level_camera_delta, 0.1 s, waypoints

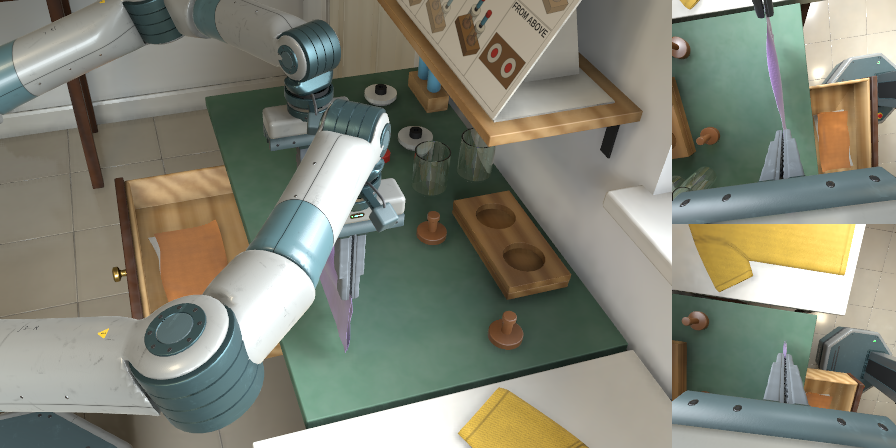R 27 769 745, -1 100 0, -96 -1 -28, 2. L -31 770 942, 0 100 -1, -96 0 -29, 2. Base. Camera 1720, 1 66 75, 100 -1 0

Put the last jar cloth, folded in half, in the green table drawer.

R411504559501499500498 L411504559501500501498 B500500500
